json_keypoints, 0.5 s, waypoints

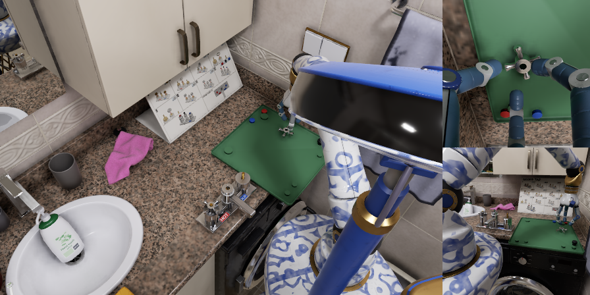R 590 -72 70, 0 0 -100, -5 100 0, 39, tips 0 -27 146, 24 14 147, -24 14 146. Base. Camera -260 428 1071, 61 -17 -77, -26 -97 1
{"arm": {"points": [589.8, -72.2, 189.5, 591.1, -100.9, 69.4, 588.4, -42.4, 69.6], "thumb": [0.0, -26.9, 146.4], "index": [23.9, 13.6, 146.6], "middle": [-23.6, 14.0, 146.3]}, "base": [0.0, 0.0, 0.000]}

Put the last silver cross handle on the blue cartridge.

{"arm": {"points": [590.2, -72.2, 151.2, 593.2, -101.1, 31.1, 588.3, -42.6, 31.3], "thumb": [0.0, -26.0, 146.5], "index": [22.3, 13.1, 146.7], "middle": [-22.5, 13.5, 146.3]}}
